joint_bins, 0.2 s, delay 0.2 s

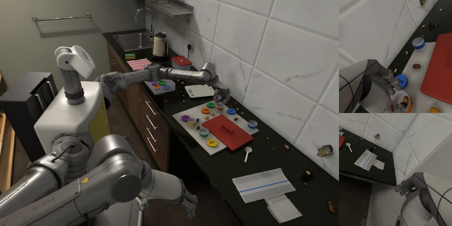R joints 76 122 -49 124 -73 70 -150, 402 -379 316, 0 0 -100, 100 0 0, 104, tips 9 -10 133, 25 112 135, 6 113 135, -11 113 131. L joints 49 65 -37 90 61 -66 28, 748 446 85, 1 -1 -100, -100 5 -1, 27, tips 15 -29 134, 26 -73 136, 7 -73 136, -11 -44 70. Torso joints 600. Base. Camera 389 -676 855, 3 79 -61, 100 0 4

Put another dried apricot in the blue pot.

128 128 128 128 128 128 128 255 128 128 128 128 128 128 128 128 128 128 128 128 122 127 127 140 117 123 146 68 128 128 128 128 128 128 128 128 128 128 128 128 128 128 128 128
